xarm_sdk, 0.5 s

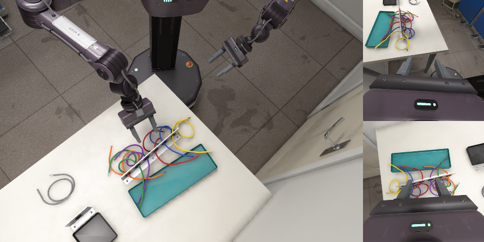R 613 -183 206, 55 25 -80, 42 -91 1, 60. L 369 124 187, 25 -75 -61, -95 -32 0, 60. Camera 894 -195 1136, -31 14 -94, 17 98 9
right.set_servo_cartesian([613.4, -182.8, 205.9, 179.5, -36.9, 25.1])
right.set_gripper_position(460)
left.set_servo_cartesian([368.8, 124.4, 187.5, -179.8, -52.2, -71.8])
left.set_gripper_position(461)

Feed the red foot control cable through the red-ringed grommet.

finish()
